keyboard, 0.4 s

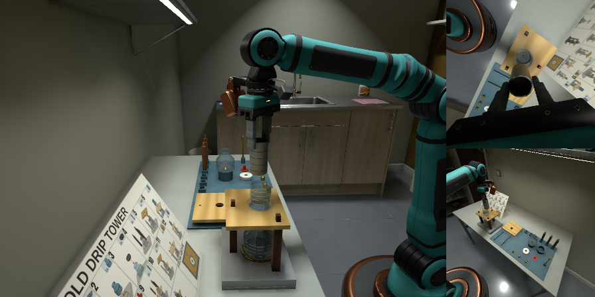R 88 216 661, 0 100 0, -71 0 -71, 47. Camera 562, -1 33 94, 100 2 0

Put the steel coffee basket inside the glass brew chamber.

> d2 f13 s15 x8
